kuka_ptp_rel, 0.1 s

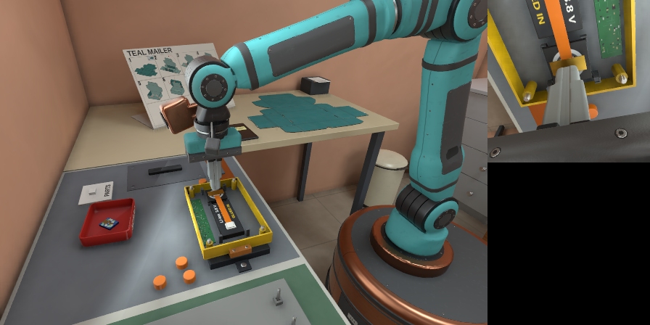R joints -36 13 95 0 72 87, 634 418 57, -1 -1 -100, 78 63 -1, 0. Base. Camera 415 875 395, 28 -83 -49, -94 -33 2

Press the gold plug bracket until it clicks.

PTP_REL {A1 1.89, A2 -0.47, A3 0.88, A4 -0.01, A5 -0.40, A6 -1.89}
GRIP(30.0)
